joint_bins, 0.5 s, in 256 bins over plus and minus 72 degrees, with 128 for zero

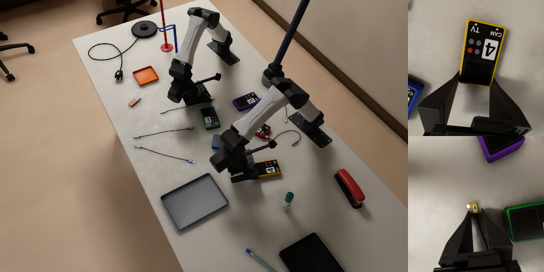R joints 28 37 88 72 72 46, 303 -78 14, -39 14 -91, 36 93 -1, 25. L joints 1 36 85 72 96 -23, 383 327 17, -22 10 -97, 42 91 0, 65. Camera 931 793 1178, -33 -49 -80, -82 58 -1

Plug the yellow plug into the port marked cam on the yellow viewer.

128 128 128 128 128 128 0 128 128 128 128 128 128 185
